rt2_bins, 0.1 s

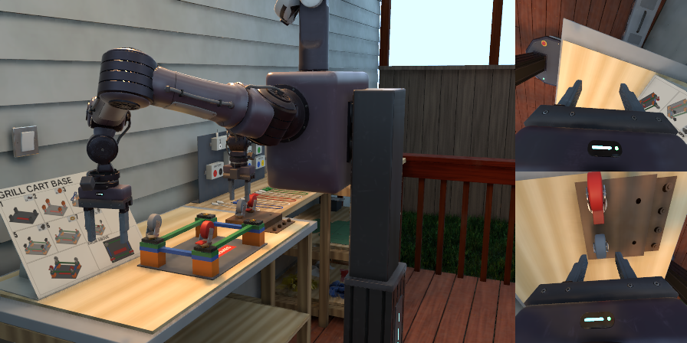R 516 -494 116, -1 0 -100, -100 0 1, 52. L 443 301 196, 0 0 -100, 97 22 0, 70. Base. Camera -390 1234 564, 43 -89 -18, -90 -43 0

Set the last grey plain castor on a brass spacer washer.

0 128 128 117 128 128 127 135 128 128 128 128 128 128 92 128 128 128
